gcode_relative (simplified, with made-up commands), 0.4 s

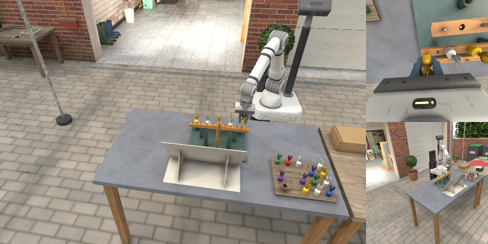R 474 -251 180, 0 0 -100, -6 -100 0, 25. Base. Camera 1704 -463 1126, -78 -10 -62, -12 99 -1

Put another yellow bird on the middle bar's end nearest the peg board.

G91 G1 X1.0 Y-0.2 Z-8.5 A0.0 B-0.5 C0.0 S17.4
